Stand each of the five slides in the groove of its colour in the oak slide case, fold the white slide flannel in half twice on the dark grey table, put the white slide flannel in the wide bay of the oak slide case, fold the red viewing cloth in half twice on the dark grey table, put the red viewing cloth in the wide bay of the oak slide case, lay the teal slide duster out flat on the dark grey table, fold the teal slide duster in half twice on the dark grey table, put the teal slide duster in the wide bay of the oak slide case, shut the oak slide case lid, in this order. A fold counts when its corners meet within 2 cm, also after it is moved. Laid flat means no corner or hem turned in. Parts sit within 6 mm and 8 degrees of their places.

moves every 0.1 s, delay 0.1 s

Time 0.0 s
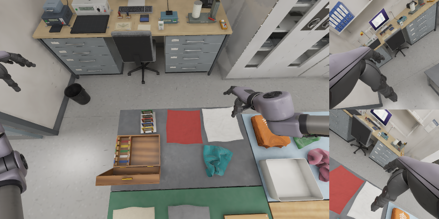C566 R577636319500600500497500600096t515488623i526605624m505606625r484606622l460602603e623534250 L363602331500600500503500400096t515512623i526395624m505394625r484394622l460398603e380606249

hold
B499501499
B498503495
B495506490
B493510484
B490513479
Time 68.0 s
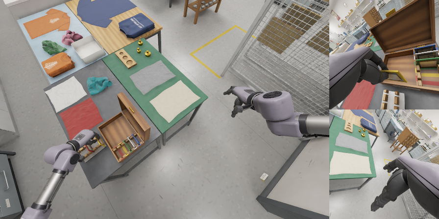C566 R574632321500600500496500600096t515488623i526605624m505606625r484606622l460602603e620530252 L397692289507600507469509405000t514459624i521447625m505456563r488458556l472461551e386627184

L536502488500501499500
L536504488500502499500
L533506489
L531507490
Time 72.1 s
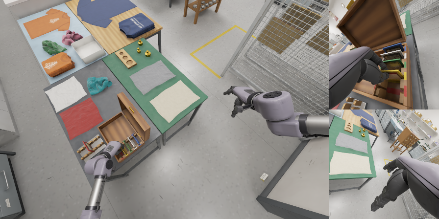C566 R574632321500600500496500600096t515488623i526605624m505606625r484606622l460602603e620530252 L425721279508599508468510406000t515460624i521448625m505455562r488457556l472460551e425646179

hold
Lt502492498i499508497
Lt501500500i500501500
Lt500501500i500499500
hold
Lt500500499i500499499
Lt501501500
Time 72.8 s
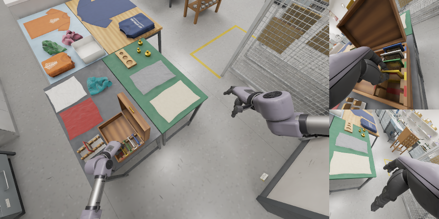C566 R574632321500600500496500600096t515488623i526605624m505606625r484606622l460602603e620530252 L425721279508599508468510406000t514462624i521446625m505455562r488457556l472460551e425646179

Lt501505500i501495500m500500501
Lt501507500i501493500m500501505r500502504l500501504
Li501494501m500501506r500501505
Li500497501m500500506r500501505l500501504
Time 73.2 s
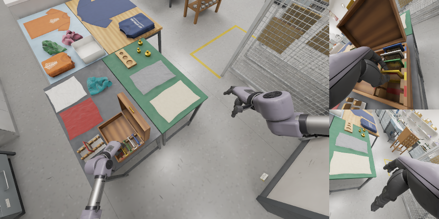C566 R574632321500600500496500600096t515488623i526605624m505606625r484606622l460602603e620530252 L425721279508599508468510406004t516467624i522440625m505456566r488458558l472460553e425646179

Lm500500506r500501505l500501504
Lm500501505r500501504l500501504
Lt499500501r500501504l500501503
Lm500500502l500501502
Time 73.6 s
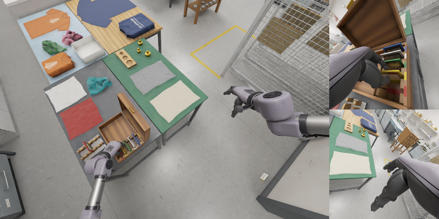C566 R574632321500600500496500600096t515488623i526605624m505606625r484606622l460602603e620530252 L425721279508599508468510406007t516469624i522438626m505456572r489459564l473462557e425646179

Lm500500501
L500498500
L500493500
L500487500
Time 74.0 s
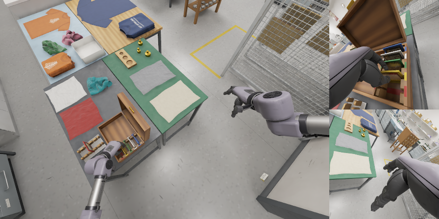C566 R574632321500600500496500600096t515488623i526605624m505606625r484606622l460602603e620530252 L425720279508599508468510406006t515469625i522438626m505457574r489460566l473463559e425646179

L500482500
L496481500
L489482500
L482484501
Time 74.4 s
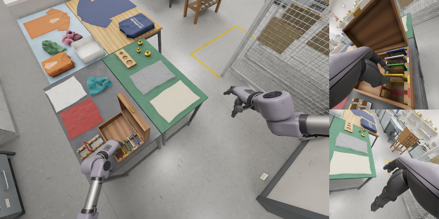C566 R574632321500600500496500600096t515488623i526605624m505606625r484606622l460602603e620530252 L423713279508599508468510406006t515469625i522438626m505457574r489460566l473463559e423645177

L477487502
L473489503500499500500
L468491503
L463493502
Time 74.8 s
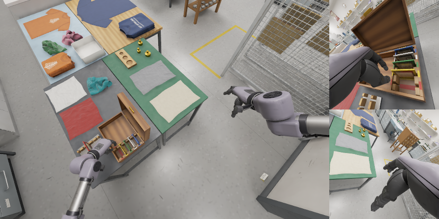C566 R574632321500600500496500600096t515488623i526605624m505606625r484606622l460602603e620530252 L413707280508599508469510405006t515469625i522438626m505457574r489460566l473463559e410640176

L460495502
L459497503500499500500
L460498503
L459500503
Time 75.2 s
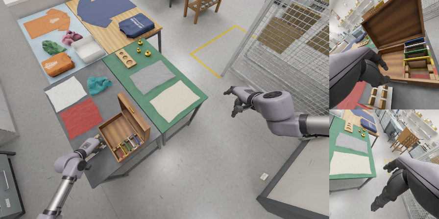C566 R574632321500600500496500600096t515488623i526605624m505606625r484606622l460602603e620530252 L396705281508599508470510405006t515469625i522438626m505457574r489460566l473463559e393632179

L458502503
L459504503499499501500
L461505503
L466507503
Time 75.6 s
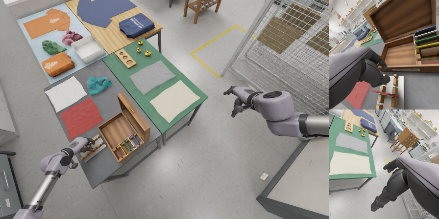C566 R574632321500600500496500600096t515488623i526605624m505606625r484606622l460602603e620530252 L378706282507599507471509405006t515469625i522438626m505457574r489460566l473463559e382624185

L471507502
L476510501
L480514501
L487516501
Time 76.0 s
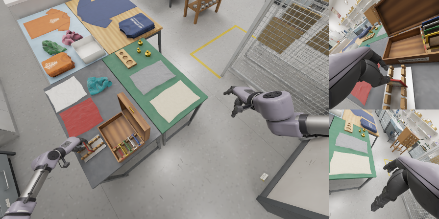C566 R574632321500600500496500600096t515488623i526605624m505606625r484606622l460602603e620530252 L366710283507599507471509405006t515469625i522438626m505457574r489460566l473463559e379623191

L494515501
L499513500
L500512500
L500510500
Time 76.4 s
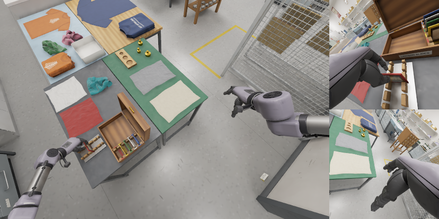C566 R574632321500600500496500600096t515488623i526605624m505606625r484606622l460602603e620530252 L364716283507599507471509405006t515469625i522438626m505457574r489460566l473463559e382626197

L500508500
L500506500
L500505499
L501503500
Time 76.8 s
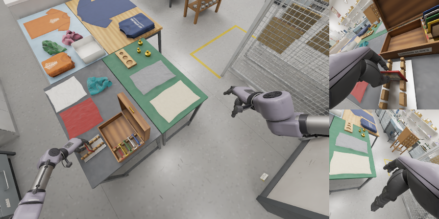C566 R574632321500600500496500600096t515488623i526605624m505606625r484606622l460602603e620530252 L364720283507600507471509405006t515469625i522438626m505457574r489460566l473463559e384629199

hold
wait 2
Lt500495500i499504500
Lt500494500i499505500
Lt500494500i499506500
